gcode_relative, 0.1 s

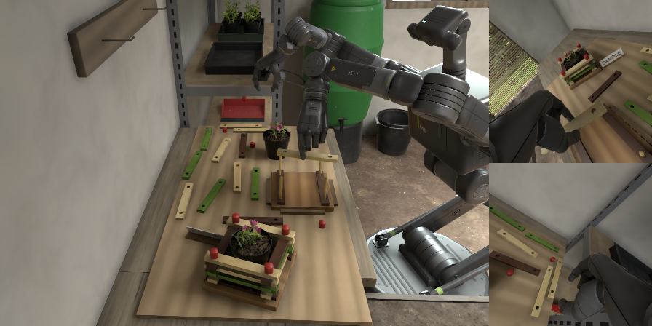R 599 -299 184, 0 1 -100, 89 -46 0, 21, tips 15 22 124, 15 72 125, 6 43 74, -10 40 66, -22 39 60. L 613 123 167, 0 -1 -100, -46 -89 1, 7, tips 15 -33 124, 15 -64 125, 7 -45 62, -10 -43 56, -22 -42 51. Base. Camera 964 977 709, -18 -83 -53, -97 23 -2

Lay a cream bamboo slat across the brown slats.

T1 G91 G1 X0.0 Y0.0 Z0.0 A0.0 B0.0 C0.0 S20.8
T2 G91 G1 X6.0 Y10.4 Z-1.7 A-0.1 B0.0 C3.7 S0.0
